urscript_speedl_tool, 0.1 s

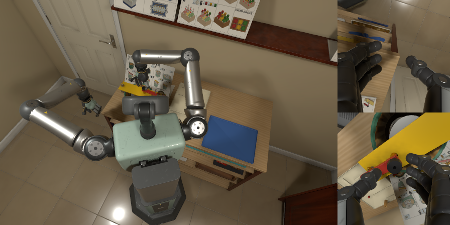R -147 1013 848, -1 100 2, -64 -3 77, 40, tips 0 -30 145, 23 28 147, 0 28 147, -23 28 147. L -506 1156 716, 0 100 1, -98 0 18, 40, tips 0 30 145, 23 -28 147, 0 -28 146, -23 -28 147. Base. Camera 1327, 2 85 53, 100 -3 0

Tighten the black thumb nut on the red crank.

speedl(in_tool([0.000, 0.000, 0.000, 0.00, 0.00, 0.00]), a=5) # right
rq_move(86) # right
set_thumb([0.000, -0.123, 0.001]) # right
set_index([0.000, 0.268, -0.018]) # right
set_middle([0.000, 0.173, 0.001]) # right
set_ring([0.000, 0.266, -0.018]) # right
speedl(in_tool([0.000, 0.000, 0.000, 0.00, 0.00, 0.00]), a=5) # left
rq_move(174) # left
set_thumb([0.000, 0.000, 0.000]) # left
set_index([0.000, 0.000, 0.000]) # left
set_middle([0.000, 0.000, 0.000]) # left
set_ring([0.000, 0.000, 0.000]) # left
set_base([0.000, 0.000, 0.00])
